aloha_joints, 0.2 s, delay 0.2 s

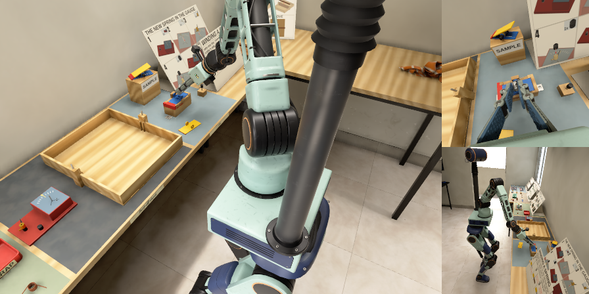R joints 51 39 2 110 91 32 -132, 528 -347 104, 71 2 -70, 1 -100 -1, 15. Torso joints 349. Base. Camera -118 492 732, 36 -65 -67, -87 -48 0
[0.896, 0.677, 0.038, 1.923, 1.597, 0.564, -2.312, 0.11, 0.349, 0.000, 0.000, 0.000]

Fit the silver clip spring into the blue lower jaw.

[0.899, 0.691, 0.041, 1.915, 1.607, 0.570, -2.320, 0.07, 0.349, 0.000, 0.000, 0.000]
